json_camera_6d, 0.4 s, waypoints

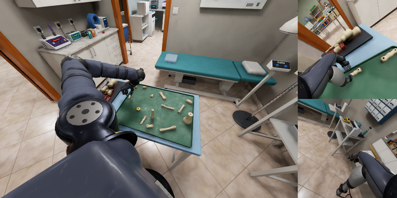R 570 391 59, 0 67 74, 87 -37 33, 96, tips 15 -12 123, 21 106 124, 4 106 125, -13 107 122, -28 104 102. L -156 -42 772, 0 67 74, 97 18 -16, 19, tips 15 -30 124, 23 -64 125, 7 -63 126, -10 -40 66, -21 -39 59. Base. Head 51 48. Camera 591, 0 -67 -74
{"right": {"position": [0.570, 0.391, 0.059], "rotation": [-0.494, -0.644, 0.584, 0.870, -0.365, 0.332], "gripper": 0.096, "thumb": [0.015, -0.012, 0.123], "index": [0.021, 0.106, 0.124], "middle": [0.004, 0.106, 0.125], "ring": [-0.013, 0.107, 0.122], "little": [-0.028, 0.104, 0.102]}, "left": {"position": [-0.156, -0.042, 0.772], "rotation": [0.244, -0.719, 0.650, 0.970, 0.182, -0.162], "gripper": 0.019, "thumb": [0.015, -0.030, 0.124], "index": [0.023, -0.064, 0.125], "middle": [0.007, -0.063, 0.126], "ring": [-0.010, -0.040, 0.066], "little": [-0.021, -0.039, 0.059]}, "base": [0.000, 0.000, 0.000], "head": [0.884, 0.831]}

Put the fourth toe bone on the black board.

{"right": {"position": [0.570, 0.390, 0.060], "rotation": [-0.495, -0.645, 0.583, 0.869, -0.367, 0.332], "gripper": 0.096, "thumb": [0.015, -0.012, 0.123], "index": [0.021, 0.106, 0.124], "middle": [0.004, 0.106, 0.125], "ring": [-0.013, 0.107, 0.122], "little": [-0.028, 0.104, 0.102]}, "left": {"position": [-0.156, -0.022, 0.794], "rotation": [0.245, -0.714, 0.656, 0.970, 0.181, -0.165], "gripper": 0.022, "thumb": [0.015, -0.028, 0.124], "index": [0.023, -0.066, 0.125], "middle": [0.006, -0.065, 0.125], "ring": [-0.009, -0.040, 0.066], "little": [-0.021, -0.039, 0.059]}, "base": [0.000, 0.000, 0.000], "head": [0.882, 0.831]}
